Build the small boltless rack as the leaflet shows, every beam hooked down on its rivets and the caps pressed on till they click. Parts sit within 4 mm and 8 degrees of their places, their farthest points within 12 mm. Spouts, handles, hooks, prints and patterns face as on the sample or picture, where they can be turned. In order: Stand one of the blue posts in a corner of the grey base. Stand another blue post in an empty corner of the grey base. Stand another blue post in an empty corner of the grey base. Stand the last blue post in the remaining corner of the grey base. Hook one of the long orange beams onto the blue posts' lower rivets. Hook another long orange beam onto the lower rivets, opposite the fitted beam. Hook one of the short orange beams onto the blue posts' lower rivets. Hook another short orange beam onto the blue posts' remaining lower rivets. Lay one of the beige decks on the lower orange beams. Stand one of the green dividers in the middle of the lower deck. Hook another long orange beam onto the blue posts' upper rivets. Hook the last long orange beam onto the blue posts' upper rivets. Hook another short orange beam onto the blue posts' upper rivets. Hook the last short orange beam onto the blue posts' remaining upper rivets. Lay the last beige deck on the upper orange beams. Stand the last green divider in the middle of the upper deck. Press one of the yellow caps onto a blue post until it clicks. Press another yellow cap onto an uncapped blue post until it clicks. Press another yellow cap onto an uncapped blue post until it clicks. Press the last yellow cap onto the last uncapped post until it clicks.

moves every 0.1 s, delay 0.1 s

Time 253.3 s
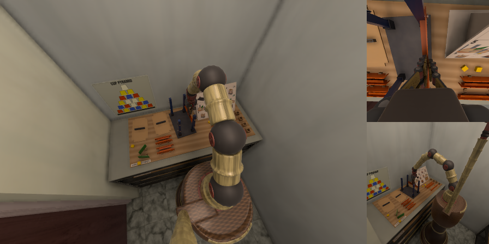C558 R515727418499600502594501533002e528578347

hold
hold
R503509487
R502505491
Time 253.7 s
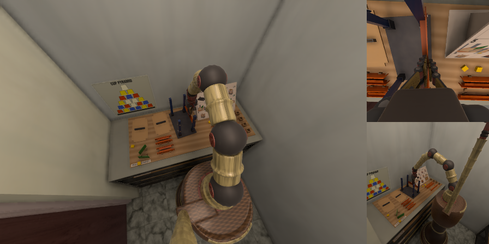C558 R515727417499600502594501533002e528578347

R502502495
R501499498497500499514
R501499499
hold
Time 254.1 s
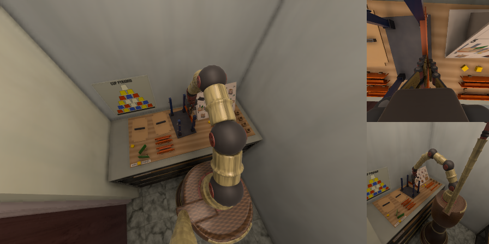C558 R515727418499600501594501533002e528578347

hold
hold
hold
R501497498
